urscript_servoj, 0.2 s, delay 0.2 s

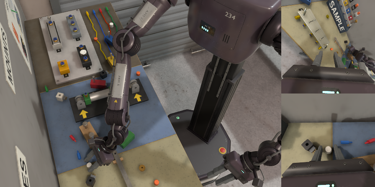R joints 57 10 -97 42 -22 -43 -55, 687 -146 24, 63 -25 -73, -37 -93 1, 38. L joints -35 69 9 119 -29 -7 -63, 454 284 185, 60 -42 -68, 20 -74 64, 37. Torso joints 905. Base. Camera 893 322 1189, -43 -39 -81, -67 74 1
servoj([1.0017, 0.1826, -1.6913, 0.7401, -0.3921, -0.7490, -0.9671]) # right
rq_move(167) # right
servoj([-0.6144, 1.2005, 0.1583, 2.0741, -0.5064, -0.1188, -1.0937]) # left
rq_move(170) # left
set_torso([0.905])
set_base([0.000, 0.000, 0.0000])

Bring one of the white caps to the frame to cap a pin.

servoj([0.9931, 0.1621, -1.6961, 0.7002, -0.3796, -0.7319, -0.9762]) # right
rq_move(255) # right
set_base([0.000, 0.000, 0.0002])
